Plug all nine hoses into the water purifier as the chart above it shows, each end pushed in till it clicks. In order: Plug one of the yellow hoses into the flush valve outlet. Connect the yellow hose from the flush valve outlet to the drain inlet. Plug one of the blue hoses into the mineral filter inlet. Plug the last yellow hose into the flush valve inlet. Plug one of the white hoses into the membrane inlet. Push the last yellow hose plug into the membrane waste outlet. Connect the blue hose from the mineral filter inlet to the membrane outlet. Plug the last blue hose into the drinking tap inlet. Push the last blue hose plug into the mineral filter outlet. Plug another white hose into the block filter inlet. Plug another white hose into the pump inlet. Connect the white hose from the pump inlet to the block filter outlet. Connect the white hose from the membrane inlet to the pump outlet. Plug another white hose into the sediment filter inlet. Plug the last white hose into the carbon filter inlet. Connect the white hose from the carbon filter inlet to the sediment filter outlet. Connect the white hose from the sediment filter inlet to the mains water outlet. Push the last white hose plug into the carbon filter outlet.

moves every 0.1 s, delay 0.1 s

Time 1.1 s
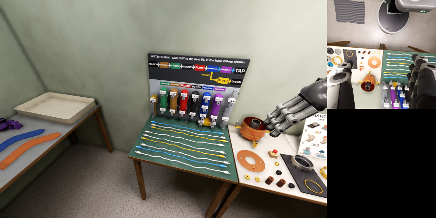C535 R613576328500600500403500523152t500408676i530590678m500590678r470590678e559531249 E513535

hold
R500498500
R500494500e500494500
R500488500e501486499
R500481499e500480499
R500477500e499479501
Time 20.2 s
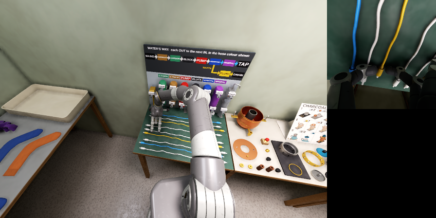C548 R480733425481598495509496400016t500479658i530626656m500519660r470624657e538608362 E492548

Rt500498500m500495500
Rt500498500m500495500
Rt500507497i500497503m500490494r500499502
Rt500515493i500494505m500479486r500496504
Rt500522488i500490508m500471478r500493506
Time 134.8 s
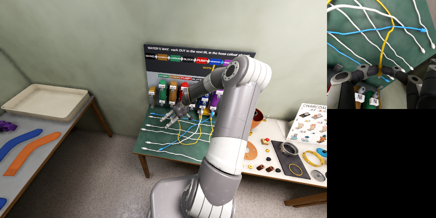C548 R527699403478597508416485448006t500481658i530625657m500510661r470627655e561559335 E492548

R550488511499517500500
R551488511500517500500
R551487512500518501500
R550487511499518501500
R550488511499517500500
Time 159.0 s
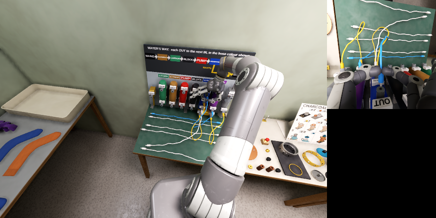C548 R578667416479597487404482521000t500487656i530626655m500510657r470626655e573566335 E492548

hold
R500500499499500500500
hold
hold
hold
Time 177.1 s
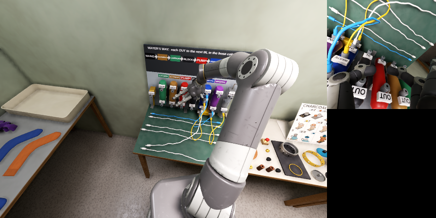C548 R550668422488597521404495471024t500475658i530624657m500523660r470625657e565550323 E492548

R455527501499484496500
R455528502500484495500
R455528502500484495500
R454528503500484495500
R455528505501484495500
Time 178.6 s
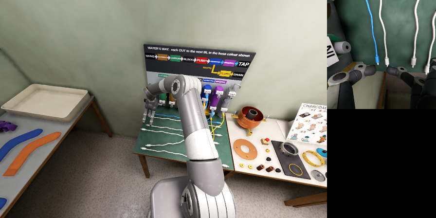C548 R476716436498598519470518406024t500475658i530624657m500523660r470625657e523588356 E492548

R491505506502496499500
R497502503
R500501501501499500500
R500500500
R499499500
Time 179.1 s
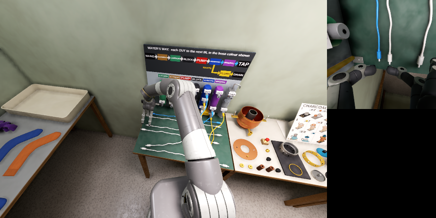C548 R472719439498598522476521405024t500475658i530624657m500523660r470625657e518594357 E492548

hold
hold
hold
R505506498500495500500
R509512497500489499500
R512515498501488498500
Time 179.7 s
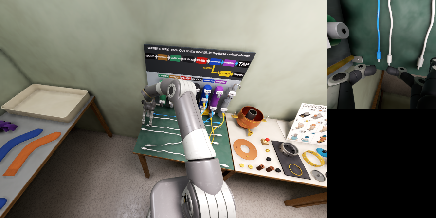C548 R473720438498598522482521404024t500475658i530624657m500523660r470625657e519594358 E492548

R511514501500489498500
R509514507498493499500
R508515514496497500500
R505516511492499500500
R502517504489500500500
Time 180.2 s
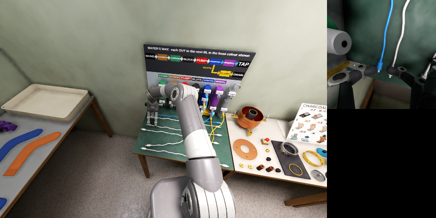C548 R478728442497599516496516401024t500475658i530626656m500523660r470627655e523603360 E492548

R500515501490500500500
R500512499492501500500r500498502
R499508496496506501500
R497506494499512500500i500499501
R497504493500515500500
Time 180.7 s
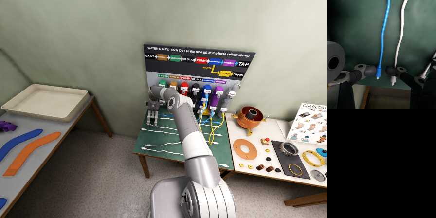C548 R478733441496600501489500401022t500475658i530625656m500520658r470625656e520619362 E492548

R496503493500514500500m500503503
R497503495500509500500m500504503
R498505497499504500500i500499501
R499505499499501500500
hold
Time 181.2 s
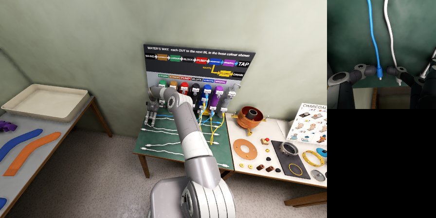C548 R478733439496600499473498404023t500475658i530624657m500521659r470625657e520618362 E492548

Rm500504503
hold
hold
hold
Rm500504503
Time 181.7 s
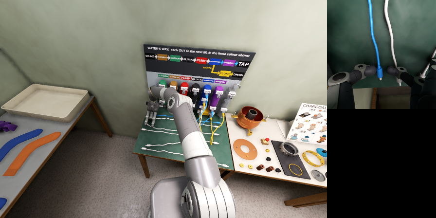C548 R478733439495600499474497404023t500475658i530624657m500522660r470625657e520619362 E492548

Rt500505500m500496501
Ri500501499m500496500
Rt500505500m500495500
Rt500504500m500495500
Rt500503500
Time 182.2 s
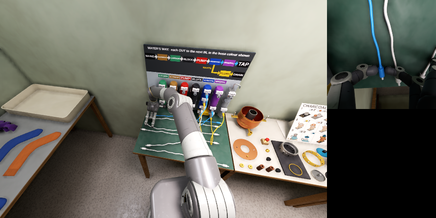C548 R478734439495600499474497404013t500480658i530625657m500516659r470625657e520619362 E492548

Rt500499500m500501501
Rt500507496i500496503m500489494r500498502
Rt500514491i500493506m500477486r500495505
Rt500520488i500493506m500470479r500491508
Ri500492506r500491507
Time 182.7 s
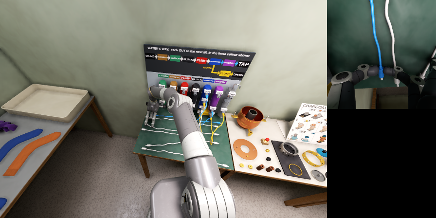C548 R478734439495600498474497404007t500482657i530623658m500513658r470623659e520618362 E492548

R499501500i500492506m500472481
R498498498i500492506r500492506
R498492495t500519489i500492506m500471480r500492506
R498486493i500492506m500470480r500492505
R499484493i500492505r500492505
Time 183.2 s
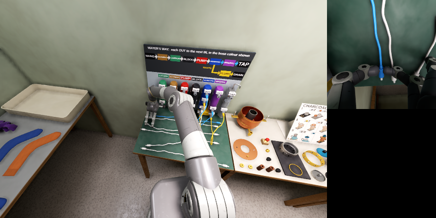C548 R477731437496600499474497404006t500483657i530615664m500513659r470612667e520615361 E492548

R499487494t500516491i500492505m500474483r500492505
R499492497t500513493i500492505m500478487r500492505
Rt500510495i500492505m500483491r500492505
Rt500509495i500492505m500485492r500493504
Ri500491504r500496502
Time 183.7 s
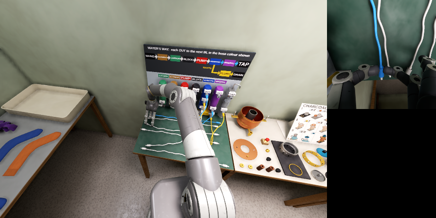C548 R477726435496600499473498404007t500483658i530603672m500513660r470600675e522608361 E492548

Ri500491504r500499500
Ri500515491r500514491
Ri500519489r500519488
Ri500519488r500518488
Ri500515489r500517487
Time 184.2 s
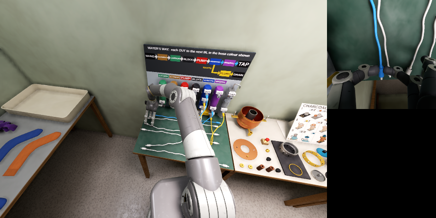C548 R477726435496600499473498404007t500483658i530612667m500513660r470611667e522608361 E492548

Ri500511492r500513490
Ri500508493
hold
hold
hold
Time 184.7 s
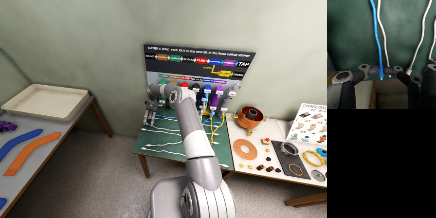C548 R477727435496600499473498404007t500483658i530622659m500513660r470626656e522608361 E492548

hold
R497487496499500502500
R493473493498500504500
R491460490497501506500
R490454486497503507500
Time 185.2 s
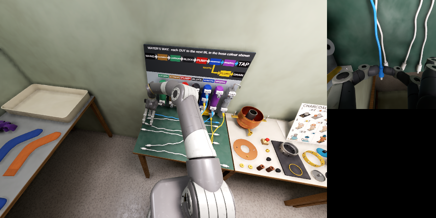C548 R474719433492600498473495404007t500483658i530621660m500513660r470626656e524603360 E492548

R493451484497506506500
R497450482498509504500
R501450481498512502500
R504451481498514501500
R506451480499516501500
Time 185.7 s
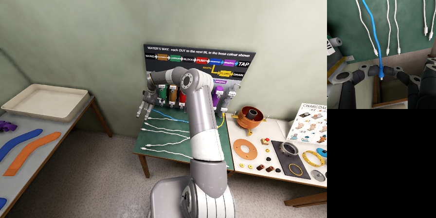C548 R472692423483599497458490410007t500483658i530621660m500513660r470626656e532581354 E492548

R507452479499517501500
R507451479499517500500
R506452480499517500500
R506452480499517500500
R507452480499517500500
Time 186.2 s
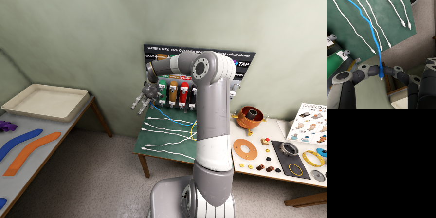C548 R476665412482598503432490428007t500483658i530621660m500513660r470626656e537557337 E492548

R507451480499517499500
R506451482499516499500
R502450486499513500500
R499449491499511500500
R495448498499508500500
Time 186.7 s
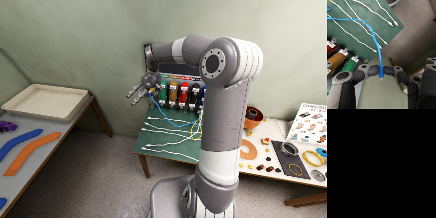C548 R478638403483598508414489451007t500483658i530621660m500513660r470626656e536540317 E492548

R491449503499504500500
R488450508
R487450510
R486450511
R490453511500501500500
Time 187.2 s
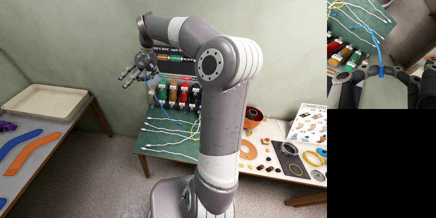C548 R473610406484598508411489456007t500483658i530621660m500513660r470626656e533537313 E492548

R506465508500506499500
R524479505500511499500
R537500500500513500500
R544518495500513501500
R545527494500513500500
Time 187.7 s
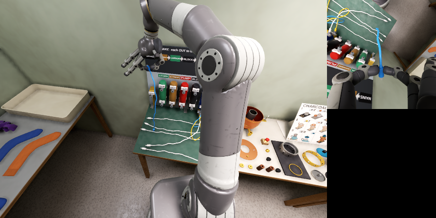C548 R483599408486598511405489471007t500483658i530621660m500513660r470626655e532537312 E492548

R545527493499513500500
R544527493499513500500
R544527494500513499500
R544527494500513499500
R544527493500513500500
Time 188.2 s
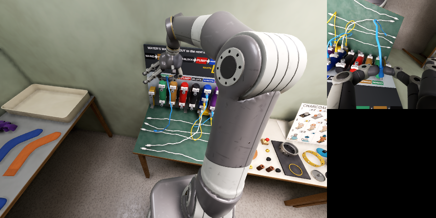C548 R507614404489598514401489496007t500483658i530621660m500513660r470626655e538532301 E492548

R545527493500513500500
R545527493500513500500
R543527494500513500500
R544527494500513499500e510500498
R544527493500513499500
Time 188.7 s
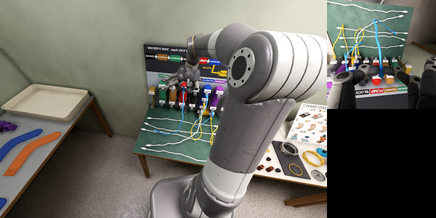C548 R529628401491598516402488518007t500483658i530621660m500513660r470626655e542530296 E492548

R544527493500513499500
R544526493500512500500
R545525493500511500500
R546522491500508500500
R547518489500505499500
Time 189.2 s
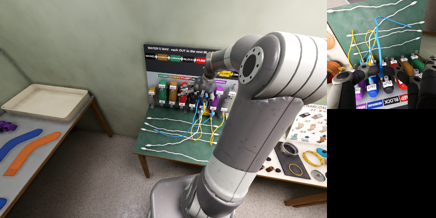C548 R554643397496598517409489541007t500483658i530621660m500513660r470626655e548531297 E492548

R549512487500500499500
R549506486500495500500
R550501485500492500500
R551499484500490499500
R550497483500488499500
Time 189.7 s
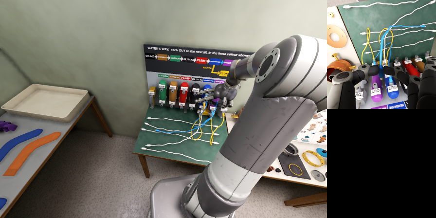C548 R584649390495598517407489536007t500483658i530621660m500513660r470626655e556533297 E492548

R549497483500488500500
R550499486499488500500
R550503491499488501500
R544511506499491503500
R536520521498496505500
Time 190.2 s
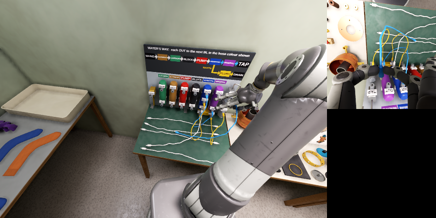C548 R611649383490598515402488515007t500483658i530621660m500513660r470626655e568537297 E492548

R523526535497500506500
R511529542497503506500
R505529544497504505500
R504527542498504504500
R503520533499503503500
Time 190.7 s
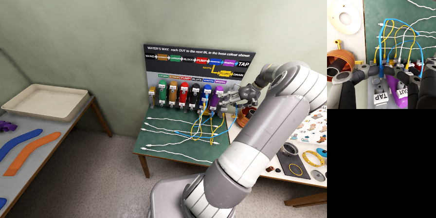C548 R621663403478597510404477517007t500483658i530621660m500513660r470626655e586557316 E492548

R502511522
R500503512
R500501506
hold
R500500501
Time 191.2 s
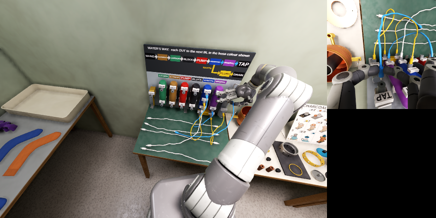C548 R622668412477597509405475519007t500483658i530621660m500513660r470626655e590569325 E492548

hold
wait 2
R501498504
R501497508500499500500
R501498508
R501500507
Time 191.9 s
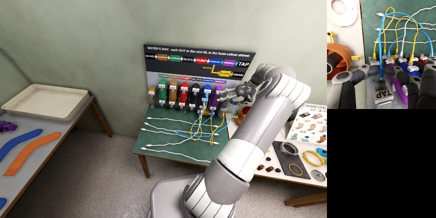C548 R622667413477597510405475519007t500483658i530621660m500513660r470626655e590570326 E492548

R501501505
R500502504
R500502503
R500502503
R500501503
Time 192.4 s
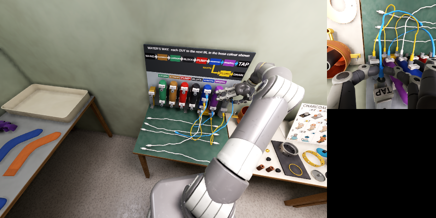C548 R622668416477597509405475518007t500483658i530621660m500513660r470626655e590573328 E492548

hold
R500499502
hold
hold
R500499502
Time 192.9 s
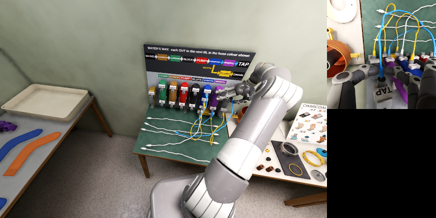C548 R622668417477597509405475518007t500483658i530621660m500513660r470626655e590574329 E492548

R500499503
R500499505
R499499506
R499499507
R499500507
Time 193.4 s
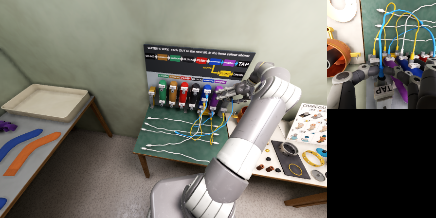C548 R622668418477597509405475518007t500483658i530621660m500513660r470626655e590574330 E492548

hold
hold
hold
R500500503t500505497i500504497m500492496
R500500500502500500500t500500499i500501500m500499500
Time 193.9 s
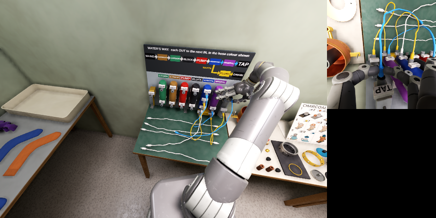C548 R622668419477597509405475519007t500483657i530621660m500513660r470626655e590575331 E492548

R499502497507501499500t500498500m500501500
R498503495513502497500t500497500m500502500
R497504493516503497500t500496500m500503500
R496504492516504498500t500494500i500501499m500506499
R498502495510503498500t500495500i500503497m500506499r500499501
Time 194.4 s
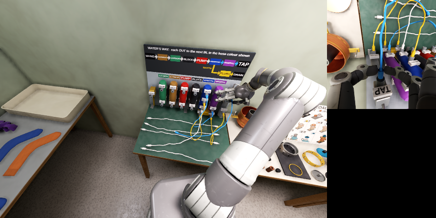C548 R622669417481594529405475517014t500479657i530620661m500516660r470626655e591564320 E492548

Rt500498500m500504500
Ri500505496
Rt500501501r500499501
hold
hold
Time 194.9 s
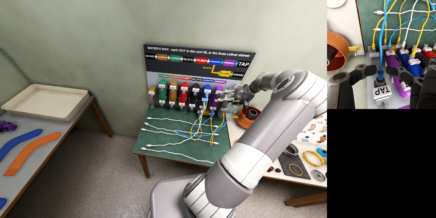C548 R621669416483592535405476518022t500476657i530623659m500521660r470625656e591560315 E492548

Rt500505500m500495500
hold
Rt500505500m500495500
Rt500504500m500495500
Rt500503500m500495500
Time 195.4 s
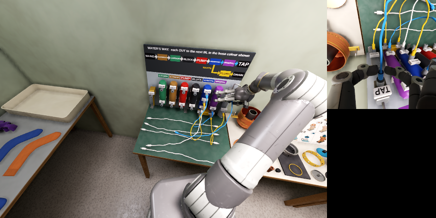C548 R621669416483592535405476518012t500481658i530625657m500516660r470625657e591560315 E492548

Rt500503500
Rt500503497i500498502m500494496r500499501
Rt500506495i500494505m500488492r500494505
R500499501t500504496i500493506m500491494r500491507
R500498503t500505498i500492506m500492497r500492506
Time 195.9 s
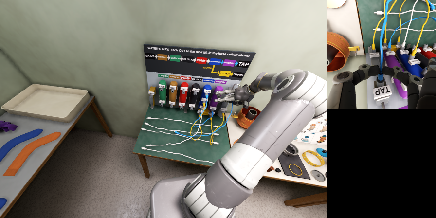C548 R621669416483592535405476518003t500484657i530621660m500511658r470621660e591560315 E492548

R500498505t500505498i500492506m500492496r500492506
R500498509t500506497i500492506m500490495r500492505
R499498512t500507497i500492505m500489495r500492505
R499499515i500492505r500492505
R499499516t500508497i500492505m500488494r500492505
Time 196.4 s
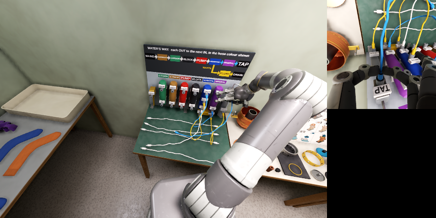C548 R621669418483592535405476518003t500484657i530609669m500510658r470608669e591561317 E492548

R498498517i500492505r500492505
R498498519i500493504r500491504
R497497519i500496502m500489495
R498497514r500495502
R499498505i500498501
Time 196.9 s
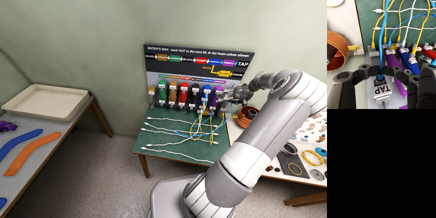C548 R621669420483592535405475519003t500484656i530599675m500510658r470599674e591562319 E492548

R499498500500498500500
R500499497
R500499497t500507497i500499500m500491495
R499499497m500492496
R500500497t500505498i500499500m500494497r500497502
Rt500504498i500498501m500496498
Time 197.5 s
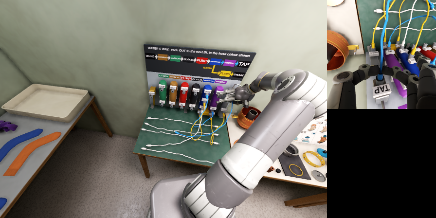C548 R621669417482592535405475517003t500484658i530597676m500510659r470597675e591561315 E492548

Rt500503499i500501499m500497499r500501500
Ri500505497r500504498
R500500498i500510495m500498499r500508496
R499500499t500501499i500510495m500499499r500509495
Rt500497499i500513492m500504499r500514491
